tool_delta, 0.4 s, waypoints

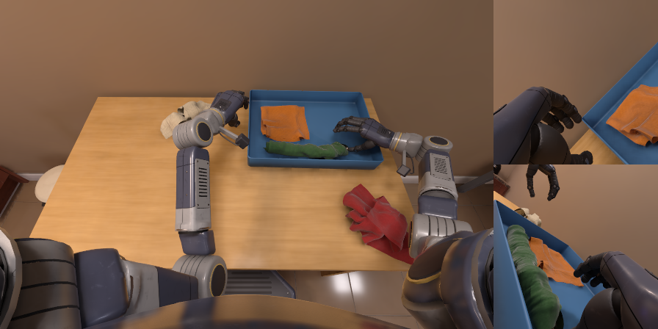R 338 610 452, -50 79 35, -65 -61 45, 80, tips 15 -1 125, 21 94 125, 4 94 126, -13 95 122, -28 96 107. L -20 509 474, 22 87 45, -36 50 -79, 40, tips 15 -19 124, 21 -74 125, 4 -75 126, -13 -75 122, -28 -76 109. Base. Head 0 60. Camera 1521, 0 87 50, 100 0 0

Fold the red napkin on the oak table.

R505505503496500500499t500500500i500500500m500500500r500500500l500501500 L500500500500500500501t500500500i500500500m500500500r500501500l500500500 B500500500
